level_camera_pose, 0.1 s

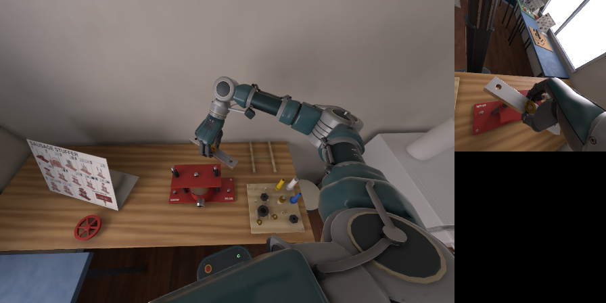R -55 505 347, -1 100 0, -60 0 -80, 28, tips 15 25 124, 23 68 125, 7 68 125, -10 43 56, -22 41 51. Base. Camera 838, 0 83 56, 100 0 0
R486626337499600500440500420028t500500500i500500500m500500500r500500500l500500500 B500500500

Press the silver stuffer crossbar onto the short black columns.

R480626334500600500458500409013t504536485i498481494m499480492
